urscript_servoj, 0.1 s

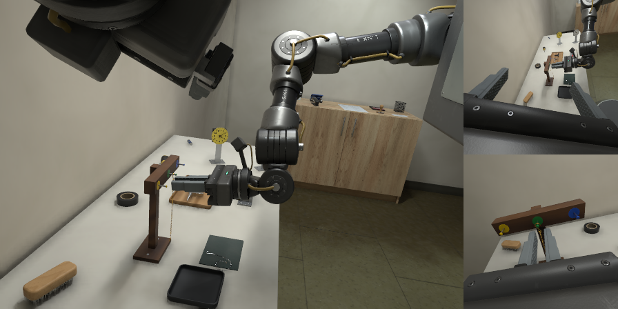R joints 80 -6 -136 87 -29 -89 -16, 625 6 981, 99 8 -15, 8 -100 0, 14. L joints 59 75 -39 98 -53 41 -143, 534 372 1272, 35 -87 -34, -88 -20 -42, 110. Torso joints 855. Camera 397 624 1285, 18 -93 -33, -97 -22 10
servoj([1.3957, -0.1130, -2.3672, 1.5135, -0.5059, -1.5503, -0.2823]) # right
rq_move(223) # right
servoj([1.0316, 1.3036, -0.6825, 1.7084, -0.9320, 0.7217, -2.4890]) # left
rq_move(0) # left
set_torso([0.855])

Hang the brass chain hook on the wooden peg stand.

servoj([1.3845, -0.0757, -2.3058, 1.5750, -0.5334, -1.5745, -0.3182]) # right
rq_move(200) # right
servoj([1.0317, 1.3033, -0.6822, 1.7097, -0.9316, 0.7205, -2.4879]) # left
